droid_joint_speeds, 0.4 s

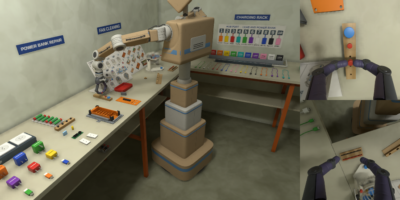R joints 114 43 -115 128 -73 8 83, 310 -278 1048, 0 0 -100, 1 100 0, 52, tips 0 -35 146, 0 34 147. L joints 83 65 -123 53 -55 20 12, 322 640 895, 0 1 -100, -28 96 1, 10, tips 0 15 129, 0 -12 131. Torso joints 615. Base. Camera -1063 1353 1587, 67 -59 -46, -68 -74 -4

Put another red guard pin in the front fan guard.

[0.00, 0.00, 0.00, 0.00, 0.00, 0.00, 0.00, 0.59, 0.000, 0.000, 0.000, 0.000, 0.000, 0.000, 0.01, 0.02, 0.01, 0.04, -0.01, -0.02, 0.01, 1.00, 0.000, 0.000, 0.000, 0.000, 0.000, 0.000, 0.000, 0.000, 0.000, 0.000]
